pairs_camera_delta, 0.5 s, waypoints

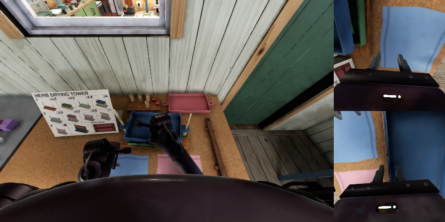R -78 154 605, -26 54 80, 6 -82 57, 30. L -248 247 574, 0 53 85, 0 85 -53, 48. Base. Head 0 54. Camera 717, 1 -58 -81

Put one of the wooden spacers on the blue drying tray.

R: position x=+19 y=-20 z=-33 rotation rx=+4.3 ry=-0.8 rz=-6.4 | L: position x=+0 y=+0 z=+0 | base forward=+0 left=+0 turn_left=+0.0
